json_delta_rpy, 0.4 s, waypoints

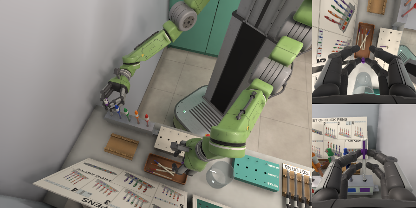R 662 -107 121, 82 58 0, 58 -82 0, 7, tips 19 -11 146, 18 12 146, -18 11 146, -18 -11 146. L 578 249 147, 25 -26 -93, -73 -68 0, 21, tips 19 19 147, 18 -18 147, -18 -14 150, -18 10 149. Base. Camera 745 354 833, -29 -42 -86, -80 59 -2

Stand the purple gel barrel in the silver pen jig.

{"right": {"position": {"x": -0.8, "y": -0.3, "z": -20.7}, "rotation": {"roll": 0.0, "pitch": 0.1, "yaw": 0.0}, "grip": 0.00, "thumb": {"thumb_x": -0.1, "thumb_y": 14.1, "thumb_z": -7.0}, "index": {"index_x": -1.0, "index_y": -22.9, "index_z": -11.0}, "middle": {"middle_x": -1.0, "middle_y": -22.0, "middle_z": -11.0}, "ring": {"ring_x": -1.0, "ring_y": 21.0, "ring_z": -10.1}}, "left": {"position": {"x": -32.6, "y": -42.5, "z": 8.6}, "rotation": {"roll": 4.0, "pitch": 5.9, "yaw": 29.2}, "index": {"index_x": 0.0, "index_y": -0.5, "index_z": -0.3}, "middle": {"middle_x": 0.0, "middle_y": 14.9, "middle_z": -5.5}, "ring": {"ring_x": 0.0, "ring_y": -11.0, "ring_z": -4.7}}}
